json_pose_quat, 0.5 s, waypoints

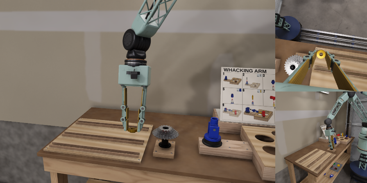R 343 694 140, -22 -1 -98, -1 100 0, 41. Base. Camera -468 508 519, 94 19 -27, 20 -98 1
{"arm": {"position": [0.343, 0.694, 0.140], "rotation": [0.108, 0.007, -0.994, 0.003], "gripper": 0.041}, "base": [0.000, 0.000, 0.000]}

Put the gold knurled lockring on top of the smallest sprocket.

{"arm": {"position": [0.357, 0.673, 0.159], "rotation": [0.090, 0.084, -0.992, 0.009], "gripper": 0.031}}
